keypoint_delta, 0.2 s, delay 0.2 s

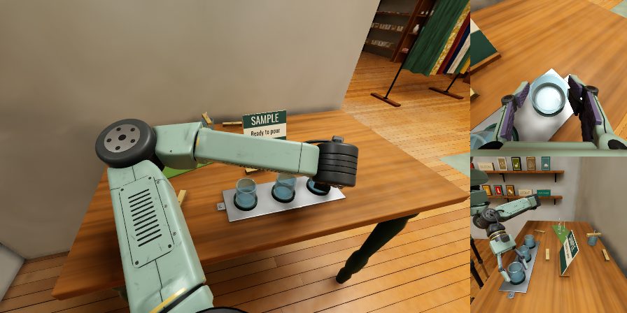R 256 396 403, 34 71 62, 88 0 -48, 68. Base. Camera 1289, 0 63 78, 100 0 0

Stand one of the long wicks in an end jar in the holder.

R500482500496500502504500498 B500500500
